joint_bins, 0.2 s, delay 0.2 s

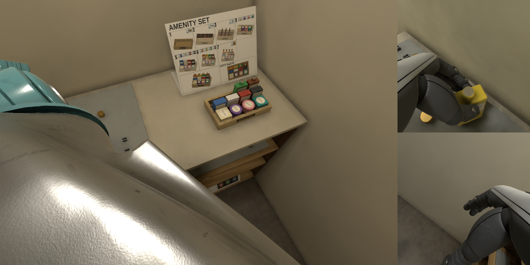R joints -44 -10 17 104 -3 -21 14, 138 -320 732, 0 0 -100, 88 -48 0, 96, tips 15 -12 123, 21 106 124, 4 106 125. L joints -2 50 80 39 -27 -85 150, -75 829 943, -17 58 -79, 80 56 24, 22, tips 16 -29 124, 23 -66 126, 7 -67 125. Torso joints 427. Base. Head 40 58. Camera 86 45 1469, 40 34 -85, 65 -76 0

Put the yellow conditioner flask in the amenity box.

128 128 128 127 128 129 128 255 128 128 128 128 128 128 128 128 128 133 110 110 169 130 105 124 20 128 128 128 128 128 128 128 128 128 129 128 128 128 128 128
